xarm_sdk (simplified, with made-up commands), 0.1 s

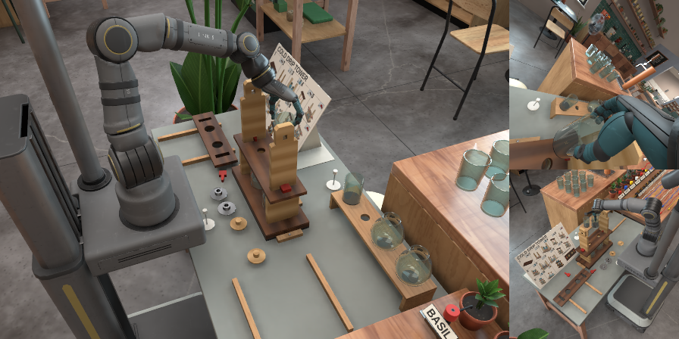R 456 74 340, 0 -3 -100, 73 -69 2, 49, tips 12 8 105, 18 69 105, 3 70 105. Base. Camera 72 -788 1011, 24 70 -67, 94 -34 -3
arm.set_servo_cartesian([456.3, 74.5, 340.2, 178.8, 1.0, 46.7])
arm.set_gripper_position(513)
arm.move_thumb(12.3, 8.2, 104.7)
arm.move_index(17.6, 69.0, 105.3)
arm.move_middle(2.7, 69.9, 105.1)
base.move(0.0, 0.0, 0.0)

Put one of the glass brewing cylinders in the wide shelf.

arm.set_servo_cartesian([426.5, 70.2, 299.0, 179.9, 0.3, 45.1])
arm.set_gripper_position(360)
arm.move_thumb(13.1, 31.4, 101.3)
arm.move_index(17.0, 54.6, 103.4)
arm.move_middle(3.2, 60.4, 103.3)
base.move(0.0, 0.1, 0.0)
